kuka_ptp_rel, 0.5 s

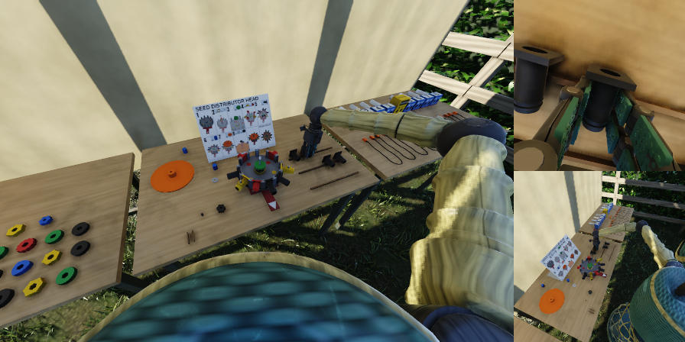R joints 95 47 67 83 96 72 17, 846 -344 833, 0 0 -100, 31 -95 0, 27. Torso joints 645. Base. Head -4 48. Camera 129 -6 1491, 67 -4 -74, -6 -100 0

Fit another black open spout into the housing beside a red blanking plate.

PTP_REL {A1 0.17, A2 -0.07, A3 0.02, A4 0.11, A5 0.07, A6 0.14, A7 0.15}
GRIP(17.4)
